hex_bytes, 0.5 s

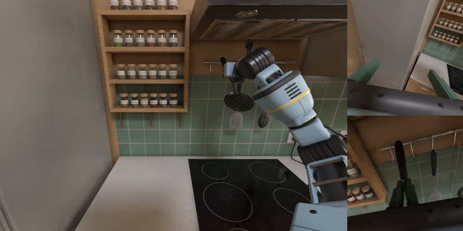R 242 24 674, 0 18 98, 100 0 1, 8. L -368 48 -152, -32 29 90, 94 2 33, 110. Head -45 17. Camera 576, 0 30 95, 100 0 0

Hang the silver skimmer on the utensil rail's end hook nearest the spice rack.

81874D8467E9714804FF1800800800800800800000800800
